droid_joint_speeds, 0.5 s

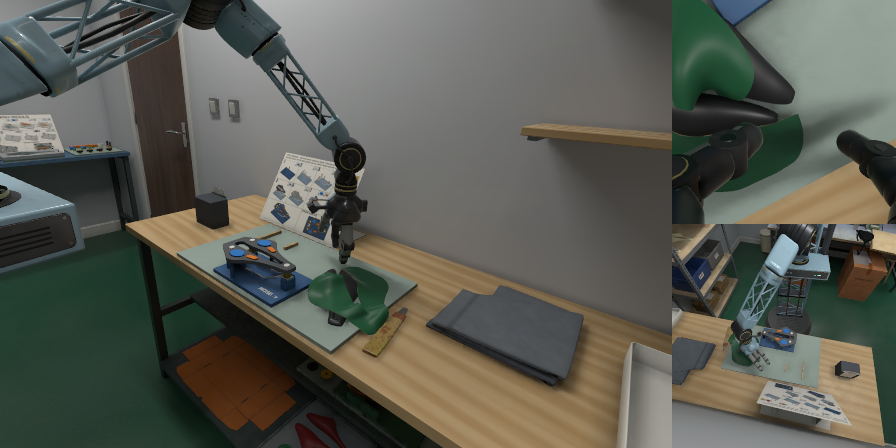R joints 5 55 -26 93 40 41 -100, 737 -260 88, 4 6 -100, 67 74 7, 61, tips 0 -30 178, 30 124 157, 0 55 178, -30 125 157. Torso joints 583. Base. Camera -36 -726 514, 79 50 -36, 55 -84 4

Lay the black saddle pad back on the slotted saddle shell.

[0.02, -0.07, -0.08, 0.19, -0.04, -0.07, 0.09, 0.60, 0.000, 0.000, 0.000, 0.000, 0.000, 0.000, 0.000, 0.000, 0.000, 0.000, 0.000, 0.000, 0.000, 0.000, 0.000, 0.000]
